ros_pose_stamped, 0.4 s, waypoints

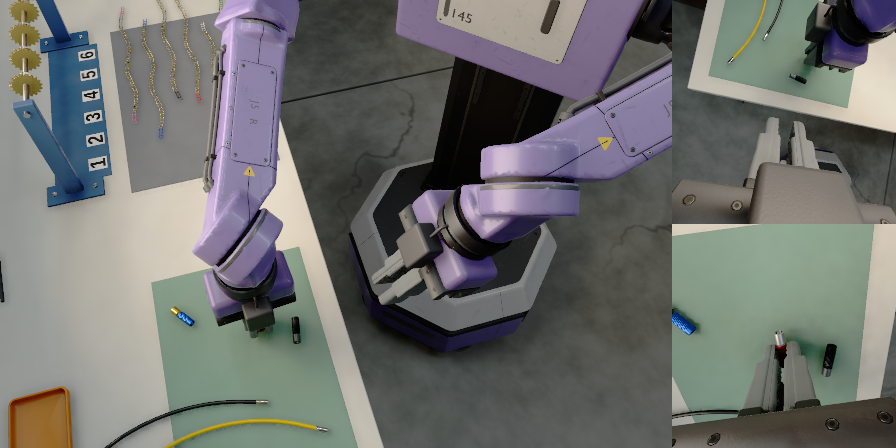R 650 -99 826, 1 0 -100, -76 65 -1, 9. L 588 49 966, 26 -41 -87, -68 -72 14, 13. Camera 884 144 1571, -47 -26 -84, -49 87 0
right_pose: {position: {x: 0.6502, y: -0.0992, z: 0.8259}, orientation: {x: -0.417, y: 0.909, z: -0.001, w: 0.006}}
right_gripper: {position: 0.0090}
left_pose: {position: {x: 0.5880, y: 0.0489, z: 0.9661}, orientation: {x: 0.905, y: -0.341, z: 0.201, w: 0.153}}
left_gripper: {position: 0.0130}

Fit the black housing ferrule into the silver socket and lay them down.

right_pose: {position: {x: 0.6163, y: -0.0923, z: 0.8860}, orientation: {x: -0.558, y: 0.817, z: 0.062, w: 0.135}}
right_gripper: {position: 0.0000}
left_pose: {position: {x: 0.6513, y: 0.0088, z: 0.9086}, orientation: {x: 0.854, y: -0.414, z: 0.266, w: 0.168}}
